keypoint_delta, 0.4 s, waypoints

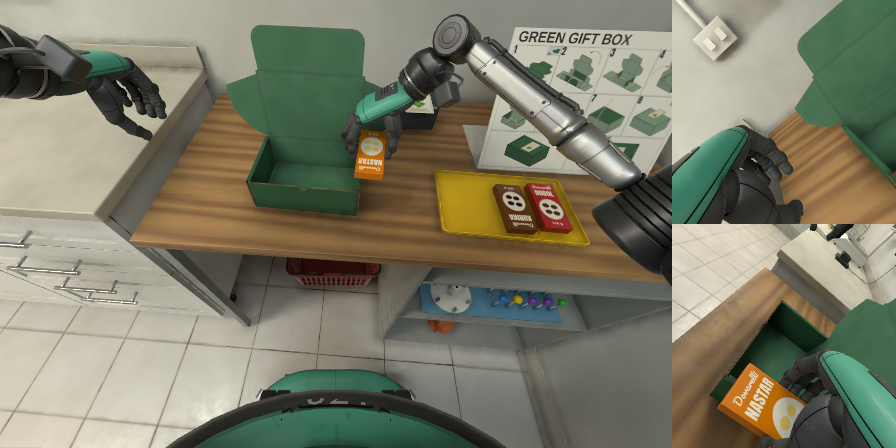R 71 353 426, 1 100 -1, -99 1 11, 51, tips 15 13 124, 21 79 126, 4 79 125, -13 78 121, -28 76 109. L -296 247 372, 3 98 22, -15 22 -96, 29, tips 15 -25 124, 21 -68 126, 4 -69 125, -12 -70 122, -27 -71 109. Base. Head 0 49. Camera 479, 0 82 57, 100 0 0

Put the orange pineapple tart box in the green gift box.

R337499525485500503515500500t500510499i500495500m500497500r501498500l500500500 L500500500500501495501499504t500500500i500500500m500500500r500499500l500500500 B500500500
